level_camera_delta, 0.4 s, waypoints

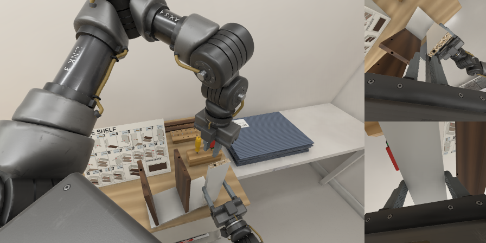R 124 581 272, -36 0 93, -93 0 -36, 75. L 88 373 287, 0 100 0, 72 0 -69, 22. Base. Head 32 42. Camera 773, 0 67 74, 100 0 0

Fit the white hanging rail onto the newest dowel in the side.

R499499504500500500490 L500500500 B500500500
